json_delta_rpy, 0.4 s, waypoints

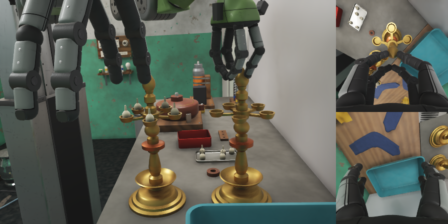R 384 -513 342, 0 0 -100, 0 100 0, 126, tips 18 -74 147, 18 74 147, -18 74 147, -18 -74 147. L 477 -142 297, 2 0 -100, 76 -65 1, 15, tips 18 17 146, 18 -14 145, -18 -6 146, -18 6 146. Base. Camera 540 -766 391, -31 91 -27, 95 31 -6

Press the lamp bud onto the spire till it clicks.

{"right": {"position": {"x": 0.7, "y": 0.3, "z": 0.0}, "rotation": {"roll": 0.1, "pitch": 0.2, "yaw": 0.0}}, "left": {"position": {"x": -3.4, "y": 2.2, "z": -17.1}, "rotation": {"roll": -0.2, "pitch": 1.3, "yaw": 0.1}, "grip": 0.00, "thumb": {"thumb_x": 0.0, "thumb_y": -5.6, "thumb_z": -1.2}, "index": {"index_x": 0.0, "index_y": 7.5, "index_z": -1.8}, "middle": {"middle_x": 0.0, "middle_y": 6.1, "middle_z": -2.9}, "ring": {"ring_x": 0.0, "ring_y": -6.3, "ring_z": -2.9}}, "base": {"forward": 0.3, "left": -0.3, "turn_left": 0.0}}
